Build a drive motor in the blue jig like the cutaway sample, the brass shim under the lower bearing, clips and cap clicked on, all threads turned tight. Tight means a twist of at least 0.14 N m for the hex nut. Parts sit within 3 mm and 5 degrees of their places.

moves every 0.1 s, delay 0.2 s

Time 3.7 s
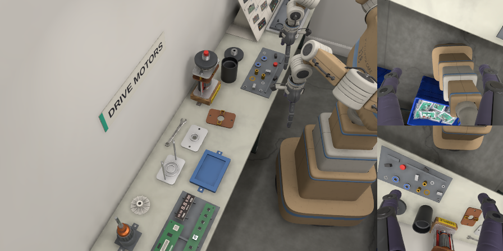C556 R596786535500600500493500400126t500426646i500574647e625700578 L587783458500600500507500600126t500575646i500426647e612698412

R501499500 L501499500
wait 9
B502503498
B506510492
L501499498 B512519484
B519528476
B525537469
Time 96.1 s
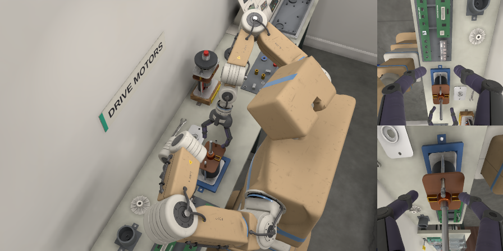C556 R517802441478594473579500438064t500456646i500536647e557714507 L483768370500600500410500544046t500531646i500469646e485686315

R521500560502532497500t500512500i500495500
R521505559502533496500t500512500i500495500
R522508560502535496500t500505500i500499500
R522510558502536497500t500508498i500483496
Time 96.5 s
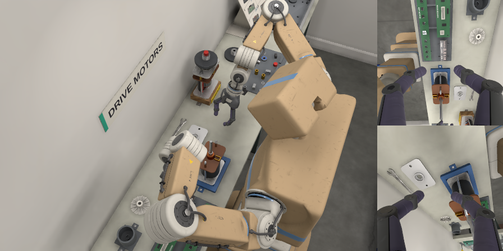C556 R526801467473595485546499411040t500468646i500525647e578715518 L483768370500600500410500544046t500531646i500469646e485686315

R523511556502536496500t500505500i500498500e533512509
R524512554501536496500t500511497i500486495e531511506
R524513554501536496500t500521492i500476488e529513505
R525514553500536497500t500499501i500505502e528515503
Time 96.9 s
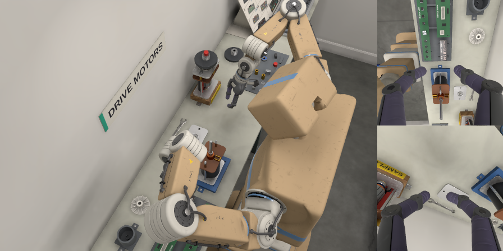C556 R535806491474597500496499400023t500477645i500517645e595721522 L483768370500600500410500544046t500531646i500469646e485686315

R528515553500536496500
R531515554500536496500i500518507
R533515554499535497500
R535514551499533498500
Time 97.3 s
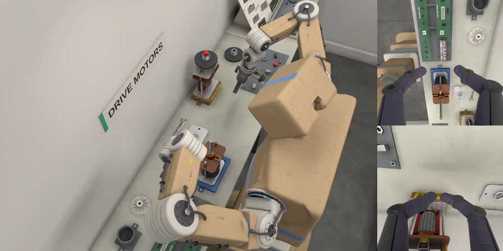C556 R548813517483598511441499419023t500479646i500519646e608728523 L483768370500600500410500544046t500531646i500469646e485686315

R537512550499532498500
R539510548499529498500
R541509546499526498500
R540507540499522499500
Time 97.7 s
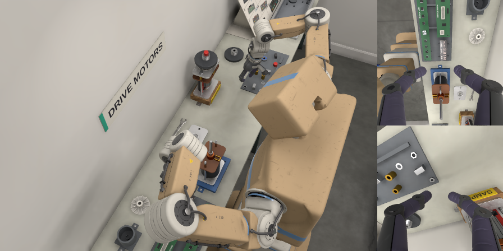C556 R561819536491599514414499449027t500477646i500521647e619734521 L483768370500600500410500544046t500531646i500469646e485686315

R536505534500517499500
R527503525501511499500
R519502517501507499500
R509500508
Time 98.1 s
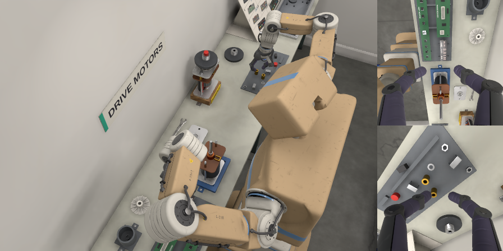C556 R578822552496599513403500477028t500477646i500522647e625738519 L483768370500600500410500544046t500531646i500469646e485686315

R503499502501501500500
hold
hold
hold
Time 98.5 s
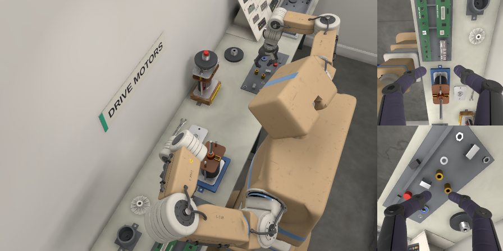C556 R581823555497599514402500481028t500477646i500522647e626738519 L483768370500600500410500544046t500531646i500469646e485686315

hold
R500497498
R499497497
hold
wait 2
